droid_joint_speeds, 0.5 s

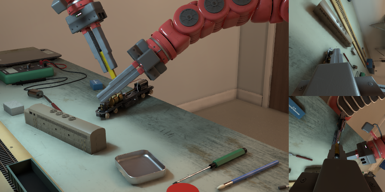R joints 3 27 12 -3 18 -32 121, 598 -257 942, -21 39 -90, -45 78 44, 10. L joints -28 9 -10 15 -49 -13 110, 654 -185 899, 79 -22 -57, 43 -45 78, 0. Torso joints 830. Camera 991 447 1140, -54 -78 -32, -82 58 -3

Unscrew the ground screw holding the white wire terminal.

[-0.05, 0.04, 0.05, -0.06, -0.06, 0.04, -0.06, 0.99, 0.00, 0.00, 0.00, 0.00, 0.00, 0.00, 0.00, 1.00, 0.000]
